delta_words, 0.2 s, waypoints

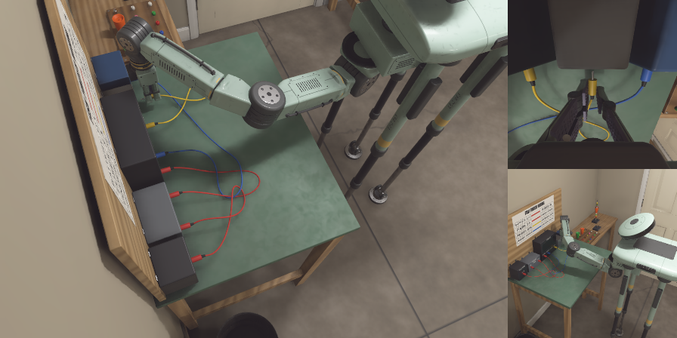R -248 1047 752, 0 100 0, -38 0 93, 12. Base. Camera 1105, 5 90 44, 100 -6 0

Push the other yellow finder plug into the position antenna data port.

R down 1 tipaway 0 close 12 B500500500
